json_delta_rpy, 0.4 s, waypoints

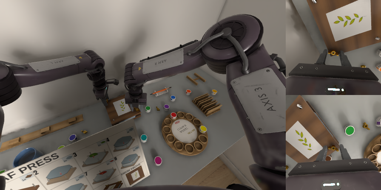R 509 10 72, 0 0 -100, -13 -99 0, 42. L 582 201 74, 0 1 -100, -100 0 0, 42. Base. Camera 136 -3 601, 67 -4 -74, -6 -100 0

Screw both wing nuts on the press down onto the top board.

{"right": {"position": {"x": 0.1, "y": -1.0, "z": -0.6}, "rotation": {"roll": 0.4, "pitch": -0.2, "yaw": 38.7}, "grip": 0.04}, "left": {"position": {"x": 0.2, "y": -0.1, "z": -0.6}, "rotation": {"roll": -0.6, "pitch": 0.4, "yaw": 38.7}, "grip": 0.01}, "base": {"forward": -0.1, "left": 0.1, "turn_left": 0.0}}
